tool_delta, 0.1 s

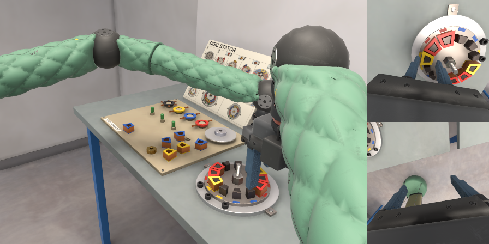R 150 313 381, 0 100 0, 57 0 -82, 110. L 226 516 790, 0 100 0, -94 0 -34, 40. Camera 1437, 1 44 90, 100 -2 0

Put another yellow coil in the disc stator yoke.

R501500501500500500500 L467521497500500493506
